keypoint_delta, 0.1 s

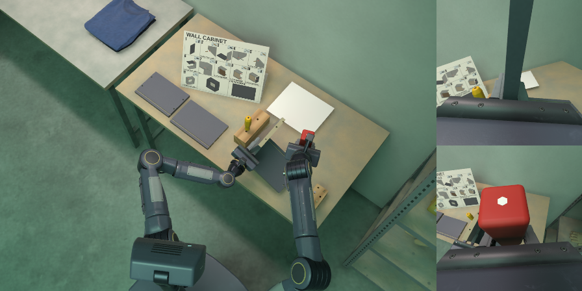R 253 1432 720, 24 63 73, 95 -1 -31, 42. L 104 1686 862, 64 0 76, 71 37 -60, 16. Base. Camera 1924, -4 89 45, 100 4 0

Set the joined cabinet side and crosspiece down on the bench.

R500499499509500498490500504 L496528503490491509511508491 B500500500
